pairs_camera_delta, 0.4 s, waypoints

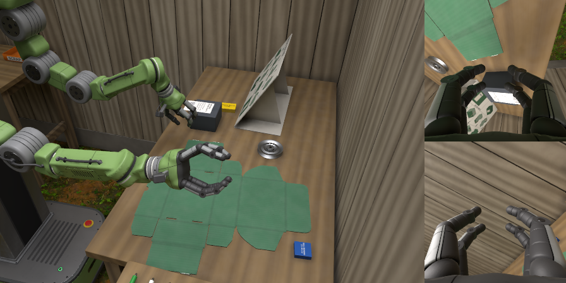R 24 64 799, 95 -1 -31, 6 99 15, 43, tips 18 -32 147, 18 28 147, -18 28 147, -18 -27 147. L -100 -83 1336, 39 59 71, -81 -15 57, 39, tips 18 29 147, 18 -26 147, -18 -26 147, -18 26 147. Base. Camera 1640, 0 -79 -61

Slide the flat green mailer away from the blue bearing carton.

R: position x=+21 y=+45 z=-1 rotation rx=-12.0 ry=-13.1 rz=+5.0 grip=-17 thumb thumb_x=+0 thumb_y=+10 thumb_z=+0 index index_x=+0 index_y=-9 index_z=+0 middle middle_x=+0 middle_y=-9 middle_z=+0 ring ring_x=+0 ring_y=+9 ring_z=+0 | L: position x=+25 y=+12 z=-16 rotation rx=+3.3 ry=+10.7 rz=+7.5 grip=-16 thumb thumb_x=+0 thumb_y=-10 thumb_z=+0 index index_x=+0 index_y=+8 index_z=+0 middle middle_x=+0 middle_y=+8 middle_z=+0 ring ring_x=+0 ring_y=-8 ring_z=+0 | base forward=+0 left=+0 turn_left=+0.0
